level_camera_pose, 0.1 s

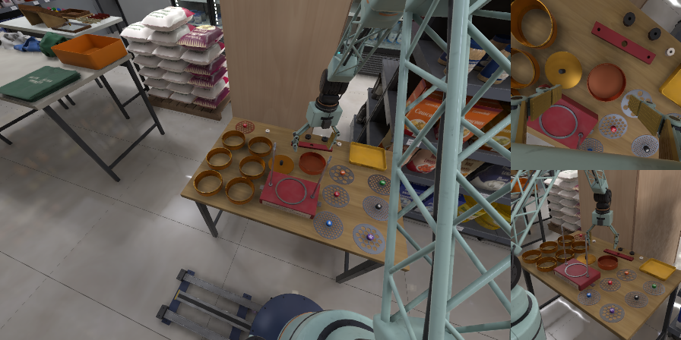R 286 691 682, -1 100 -1, 99 1 10, 161. Base. Camera 854, 0 79 62, 100 0 0
R572673421499600499599501510161 B500500500

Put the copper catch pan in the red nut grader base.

R576685422500600500599500516161
